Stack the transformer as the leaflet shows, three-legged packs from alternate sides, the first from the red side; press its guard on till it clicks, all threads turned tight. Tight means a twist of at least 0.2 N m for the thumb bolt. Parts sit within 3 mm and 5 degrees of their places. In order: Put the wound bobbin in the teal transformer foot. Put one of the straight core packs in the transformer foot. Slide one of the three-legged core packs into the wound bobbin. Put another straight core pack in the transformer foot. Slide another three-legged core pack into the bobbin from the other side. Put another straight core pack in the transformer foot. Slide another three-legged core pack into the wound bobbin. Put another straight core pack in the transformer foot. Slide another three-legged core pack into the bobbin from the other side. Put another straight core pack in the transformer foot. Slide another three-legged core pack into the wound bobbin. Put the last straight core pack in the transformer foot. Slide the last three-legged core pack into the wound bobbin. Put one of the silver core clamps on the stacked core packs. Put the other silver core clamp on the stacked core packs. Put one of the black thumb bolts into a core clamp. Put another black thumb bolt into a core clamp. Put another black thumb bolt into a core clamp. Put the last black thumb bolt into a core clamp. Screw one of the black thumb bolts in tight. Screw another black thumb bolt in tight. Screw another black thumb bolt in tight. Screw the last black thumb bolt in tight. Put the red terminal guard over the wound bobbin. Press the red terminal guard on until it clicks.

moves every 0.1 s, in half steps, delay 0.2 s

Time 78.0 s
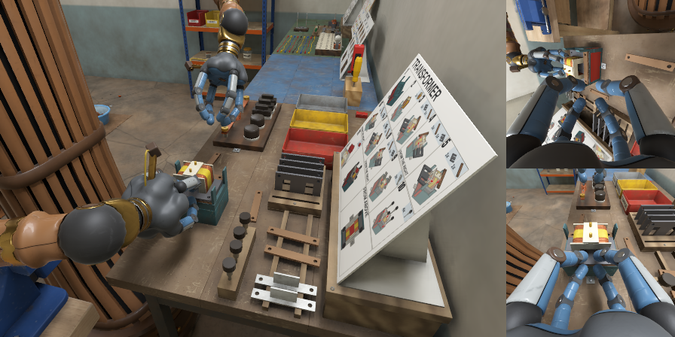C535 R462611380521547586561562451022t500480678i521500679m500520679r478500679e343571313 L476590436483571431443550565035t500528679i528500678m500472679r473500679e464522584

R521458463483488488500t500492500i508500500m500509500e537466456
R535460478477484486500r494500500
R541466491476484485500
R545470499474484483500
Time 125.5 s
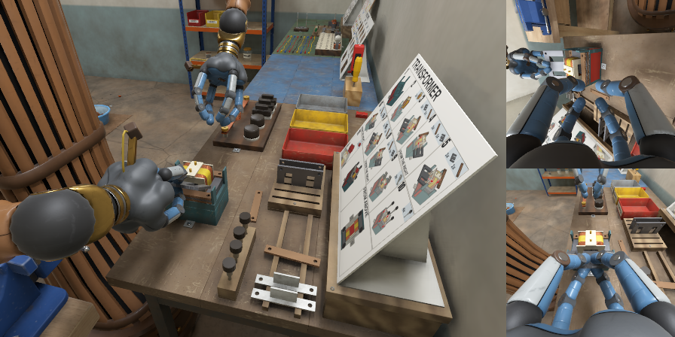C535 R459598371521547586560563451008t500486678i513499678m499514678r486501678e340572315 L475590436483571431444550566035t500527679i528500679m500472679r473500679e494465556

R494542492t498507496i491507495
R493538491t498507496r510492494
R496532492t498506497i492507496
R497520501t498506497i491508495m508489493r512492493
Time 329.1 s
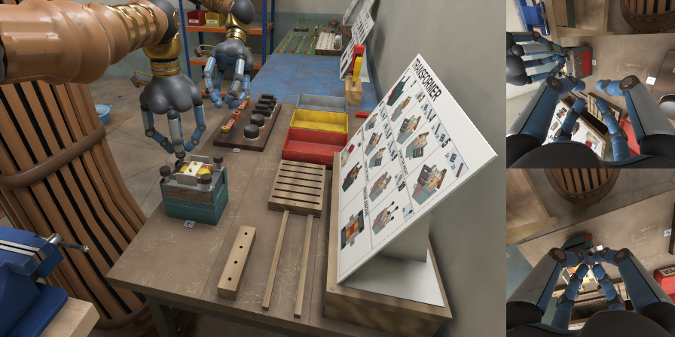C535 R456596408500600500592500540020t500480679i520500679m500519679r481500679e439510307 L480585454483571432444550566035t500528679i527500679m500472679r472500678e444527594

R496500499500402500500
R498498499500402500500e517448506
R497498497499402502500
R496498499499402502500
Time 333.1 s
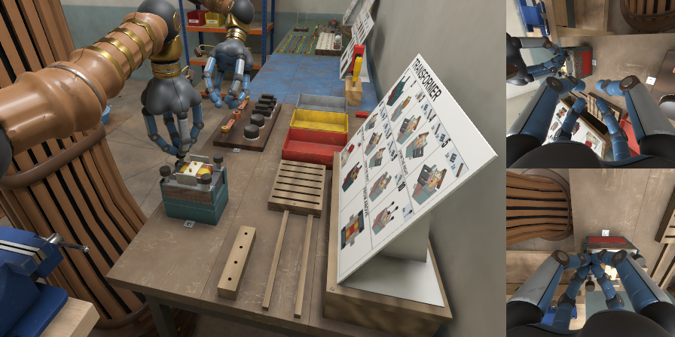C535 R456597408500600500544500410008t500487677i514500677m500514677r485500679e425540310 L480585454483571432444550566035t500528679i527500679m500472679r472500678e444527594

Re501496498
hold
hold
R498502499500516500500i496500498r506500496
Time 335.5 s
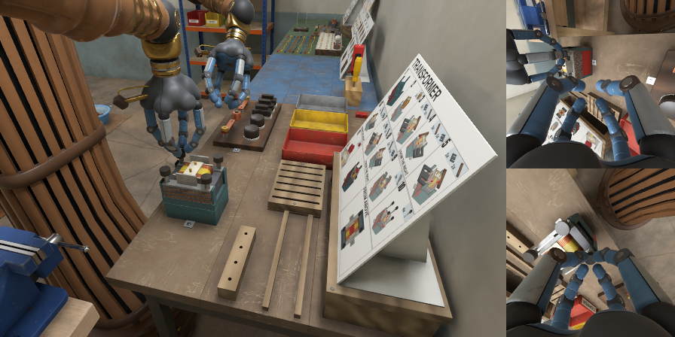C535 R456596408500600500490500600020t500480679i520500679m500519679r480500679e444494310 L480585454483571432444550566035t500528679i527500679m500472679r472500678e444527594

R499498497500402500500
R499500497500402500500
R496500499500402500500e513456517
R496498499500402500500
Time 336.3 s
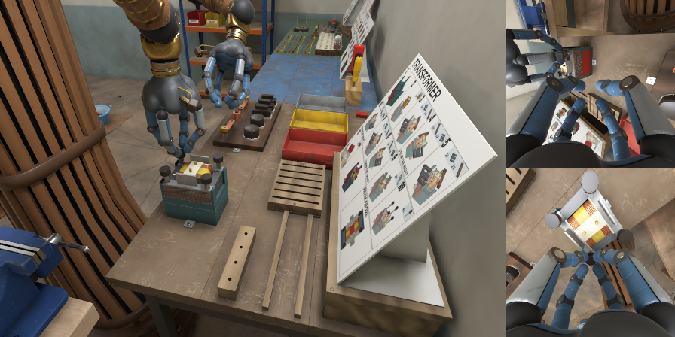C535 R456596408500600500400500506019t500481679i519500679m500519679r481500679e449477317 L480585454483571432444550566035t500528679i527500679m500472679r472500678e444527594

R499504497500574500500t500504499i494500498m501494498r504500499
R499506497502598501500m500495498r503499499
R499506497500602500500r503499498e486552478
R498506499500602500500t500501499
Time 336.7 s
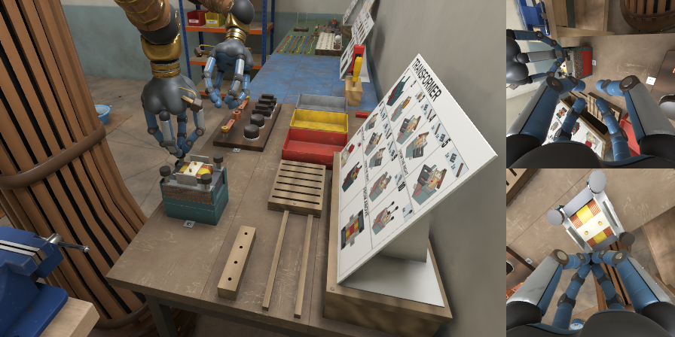C535 R456597408500600500403500525010t500486677i516499678m500515678r486501677e448482315 L480585454483571432444550566035t500528679i527500679m500472679r472500678e444527594

R498506499501602498500e488548487
R498506499501600498500t500502498i493501496m500494497r505499497
R498506499500600500500t500503498i492501495m500493496
R499506497500602500500t500504498i491501495m500492496r507500496e483554488
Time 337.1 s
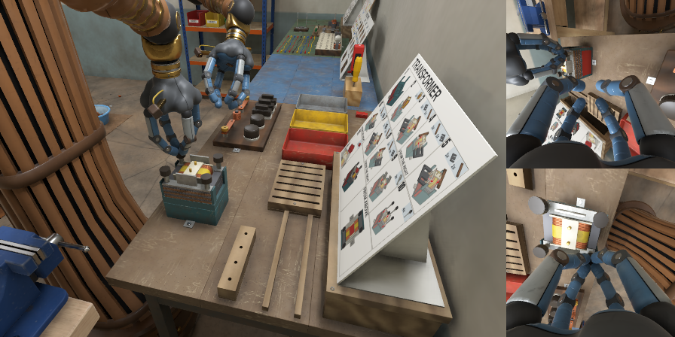C535 R456597408500600500447500585009t500486677i516499678m500514677r486501677e445491311 L480585454483571432444550566035t500528679i527500679m500472679r472500678e444527594

R497506497500602500500i491502495m500492495r508500495
R497506497500600500500t500504498i490502494m500491494r510499494e481554489
R496506499500600500500t500505498i488501494m500489494r511499494
R496506499500602500500t500505497i487501493m500488493r512499493e480556495
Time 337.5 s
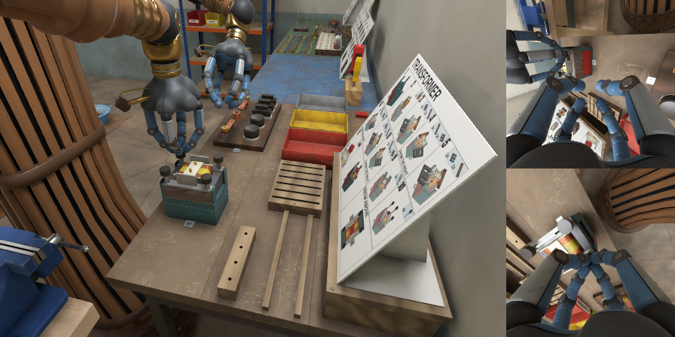C535 R456597408500600500511500599007t500487676i515499677m500513677r486501677e442500309 L480585454483571432444550566035t500528679i527500679m500472679r472500678e444527594

R496506499500602500500
R496506499500602500500t500507496i485501491m500486491r514499491
R496506499500602500500i484501491m500485491r515499491e475562498
R496506499501600498500t500508495i483501490m500484490r517499490
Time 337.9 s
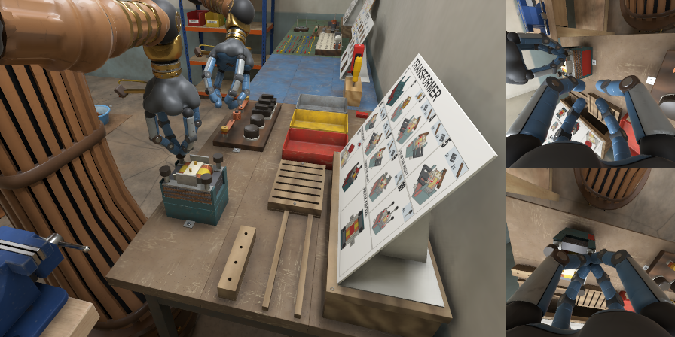C535 R456597408500600500576500565006t500487676i514499677m500513677r486501677e438511307 L480585454483571432444550566035t500528679i527500679m500472679r472500678e444527594

R496506501501600498500t500509495i482501489m500483489r518499489e474560502
R496506501500602500500t500510494i481501488m500482488r519499488
R496506501500602500500i480501487m500480487r520499487
R496506501500602500500t500511493i479501486r521499486e469566510
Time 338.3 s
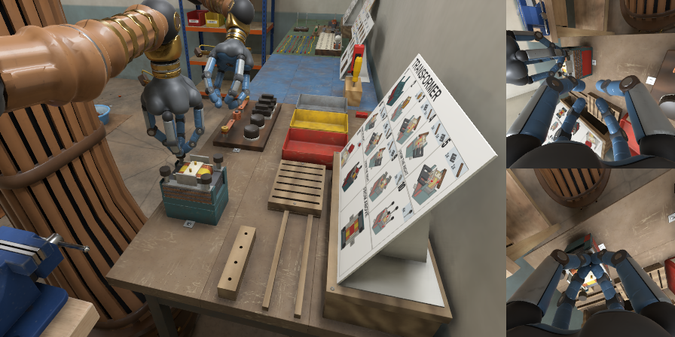C535 R456597408500600500600500494006t500488676i514499677m500513677r486501677e433523307 L480585454483571432444550566035t500528679i527500679m500472679r472500678e444527594

R496506501501604498500t500512493i478501486m500478486r522499486
R497506501501606498500t500513492i477501485m500477485r523499485e464570517
R497506501500600500500i476501484m500476484r524499484
R497506501500562500500t500514491i475501483m500475483r525499483e481540512
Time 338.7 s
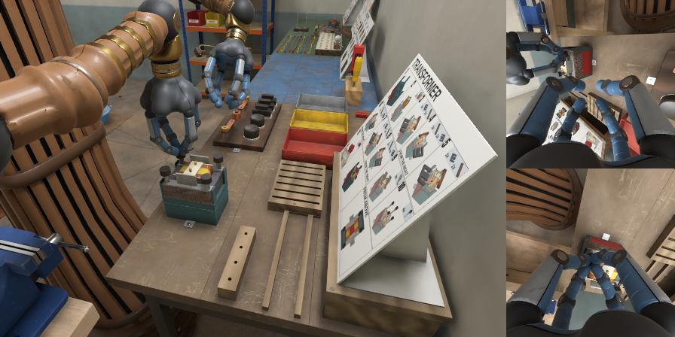C535 R456597408500600500567500426006t500488676i514499677m500513677r486501677e426538309 L480585454483571432444550566035t500528679i527500679m500472679r472500678e444527594

R497506501501522498500t500515490i474501482m500474482r526499482
Ri473501481m500473481r527499481
Rt500516489i472501480m500472480r528499480
R497506501502504501500
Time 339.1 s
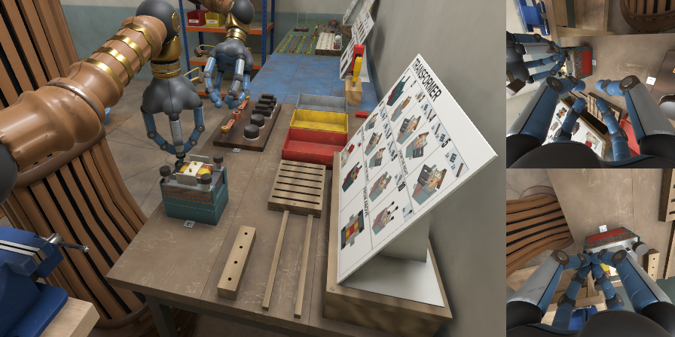C535 R456597408500600499526499404006t500488676i514499677m500513677r486501677e422546312 L480585454483571432444550566035t500528679i527500679m500472679r472500678e444527594

R497500501502518501500t500511493i479501486m500479486r521499486
R497494501500522500500t500501499i493501496m500494496r506499496
R497494501500476500500t500493502i504501501m500505501r495499501
R497494501503424499500t500492503i506501502m500507502r494499502e524448481
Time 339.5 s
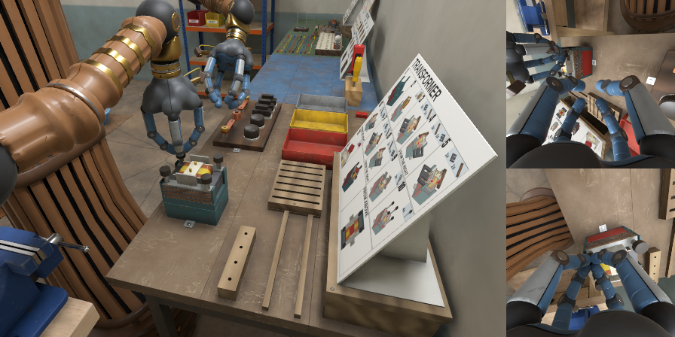C535 R456597408500600500519500402006t500488676i514499677m500513677r486501677e421548313 L480585454483571432444550566035t500528679i527500679m500472679r472500678e444527594

R497494501503402499500i507500503m501507503r493499503
R496498499500398500500i504500502m500504502r496500502e530432481
R499500497500400500500i501500500r499500500
R499498497500402500500e526438486
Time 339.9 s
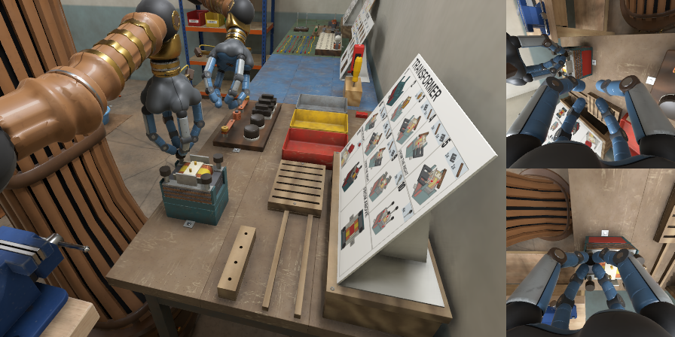C535 R456596409500600500561500421019t500481678i519500679m500519678r481500678e426539310 L480585454483571432444550566035t500528679i527500679m500472679r472500678e444527594

R497498497502402501500
R496498499501402503500
R498498499499402502500e528440499
R499500497500402500500
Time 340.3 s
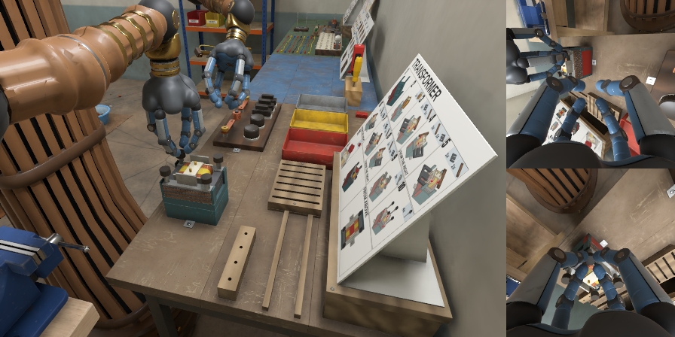C535 R455596408500600500600500495021t500480679i520500679m500520679r480500678e433522307 L480585454483571432444550566035t500528679i527500679m500472679r472500678e444527594

R499500497500402500500
R496498499500402500500e520448503
R496498499500402500500
R496498499502402501500e516448503
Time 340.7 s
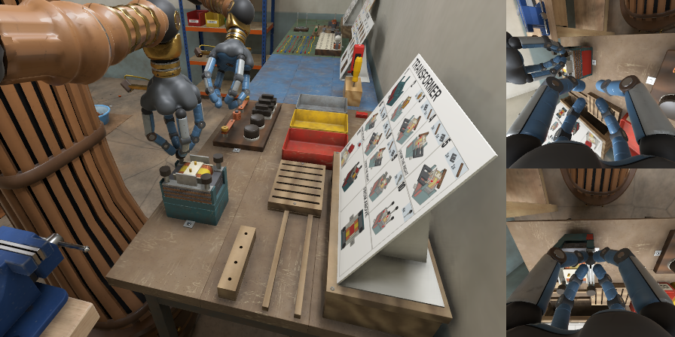C535 R456596408500600499576500565021t500480679i520500679m500520679r480500678e439510307 L480585454483571432444550566035t500528679i527500679m500472679r472500678e444527594

R496498499499402502500
R499498497500402500500
R498500499500402500500e516450508
R496498499500402500500
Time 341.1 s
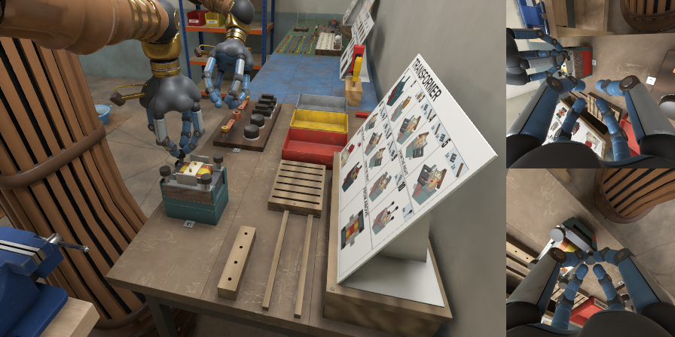C535 R456596408500600500519500598021t500480679i520500679m500520679r480500678e442501309 L480585454483571432444550566035t500528679i527500679m500472679r472500678e444527594

R498498499500402500500
R498500499500402500500e514456513
R496498499500402500500
R497498497500402500500
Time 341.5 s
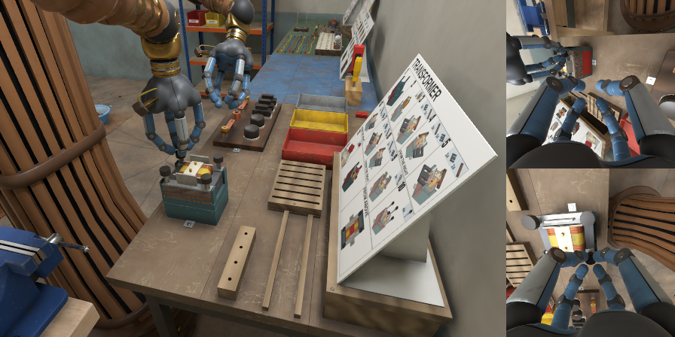C535 R456596408500600500446501584021t500480679i520500679m500520679r480500678e445491311 L480585454483571432444550566035t500528679i527500679m500472679r472500678e444527594

R498498499500402500500e512458515
R498500499500406500500t500503500i498500500m500496499r502500500
R498504499500430500500t500505500i495500500m500495499r504500500
R496510499500462500500m500495500
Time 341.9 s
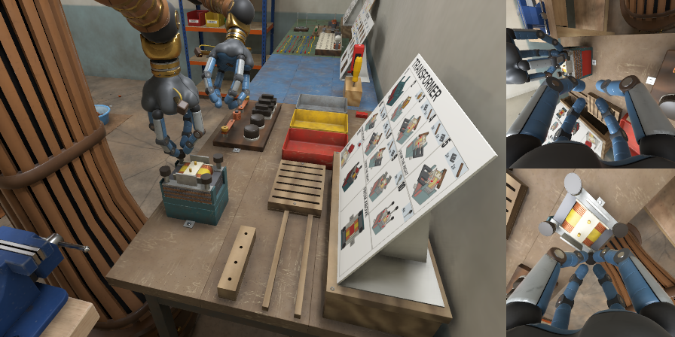C535 R456596408501600500401501515021t500480679i520500679m500520679r480500678e449479316 L480585454483571432444550566035t500528679i527500679m500472679r472500678e444527594

R497508497500520500500t500502499i497500499m500497499r503500499e499514497
R497506497502574501500t500504497i494500496m501494496r506500496e490532486
R496506499502598501500
R498506499500602500500m501495497r504500498
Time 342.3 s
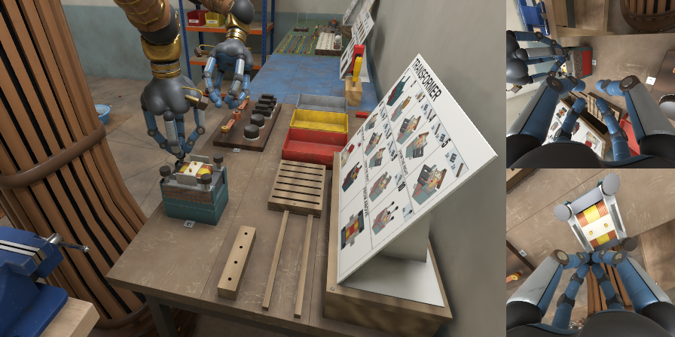C535 R456597408500600499400500498013t500484679i517500679m499516679r483500679e449479316 L480585454483571432444550566035t500528679i527500679m500472679r472500678e444527594

R498504499500602500500r502500499
R496504499500600500500e484550484
R496504499500600500500i494502497
R496504499500602500500e483552488
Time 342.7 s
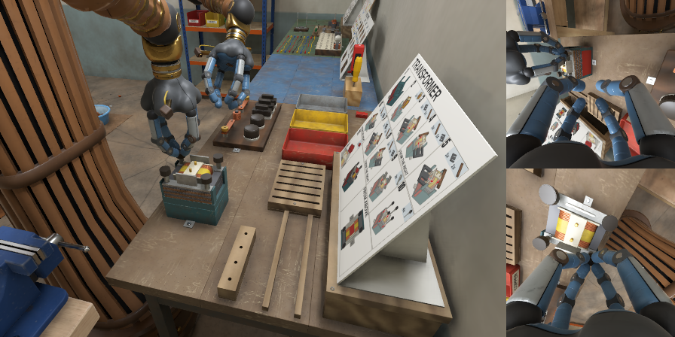C535 R456597408500600500432500573012t500484678i517499678m500516677r485500677e445491311 L480585454483571432444550566035t500528679i527500679m500472679r472500678e444527594

R496504499500602500500
R496504499500600500500
R496504501500600500500e483552494
R496504501500602500500
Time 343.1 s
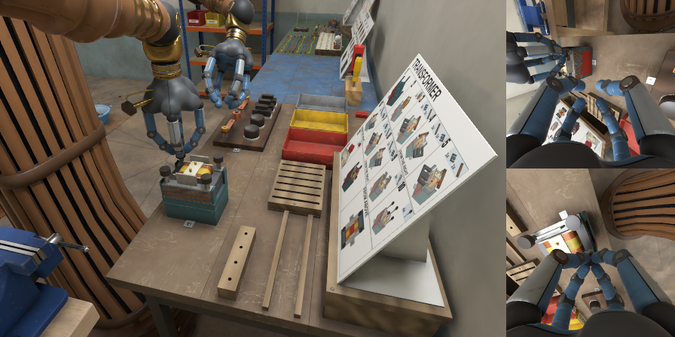C535 R456597408500600500501500600012t500484678i517499678m500516677r485500677e441502308 L480585454483571432444550566035t500528679i527500679m500472679r472500678e444527594

R496504501500602500500
R498504499498600499500e480558497
R498506499498600499500
R498506499501602498500i496500498r504500498e475560500
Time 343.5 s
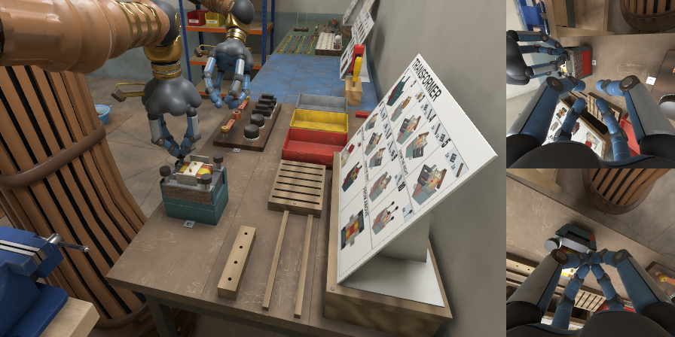C535 R456597408500600500570500572011t500485678i515500677m500515677r484500677e437514307 L480585454483571432444550566035t500528679i527500679m500472679r472500678e444527594

R496506499501602498500
R496506499500602500500e473562505
R498506499500604500500
R498506499500606500500
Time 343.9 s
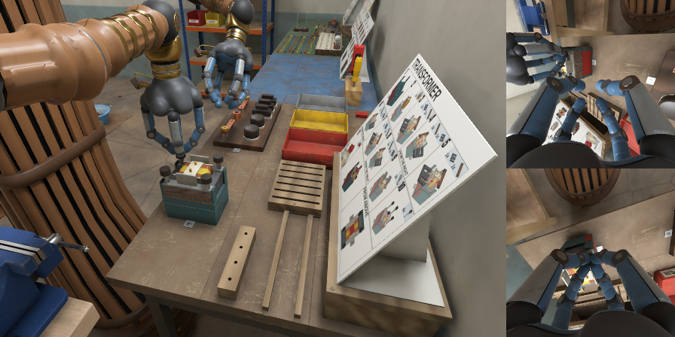C535 R456597408500600500599500513009t500485677i514499677m500514677r484500677e433523307 L480585454483571432444550566035t500528679i527500679m500472679r472500678e444527594

R496506501501606498500i496501498m500496498r505499498e468568514
R496506501501606498500t500503499i495501498m500494497r506499497
R497506501500606500500t500504498i494501497m500493496r507499496e467570522
R497506501500596500500i493501496m499492496r508499496
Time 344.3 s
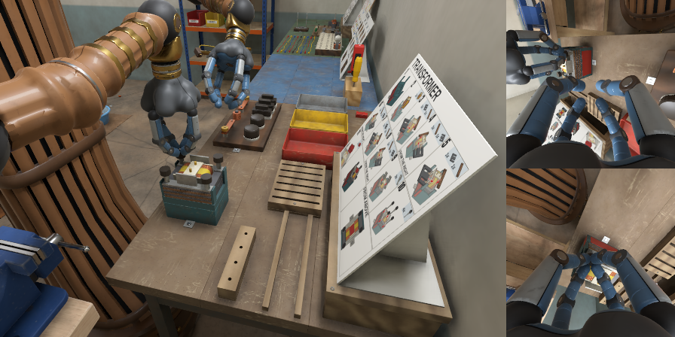C535 R456597408500600500579500439009t500486677i514499676m500514677r484501677e426537309 L480585454483571432444550566035t500528679i527500679m500472679r472500678e444527594

R498506499500558500500t500504497i492501495m499491495r509499495
Rt500504498i490501495m499489495r510499495
Rt500505498i489501494m499488494r511499494
Rt500505497i488501493m499487493r512499493
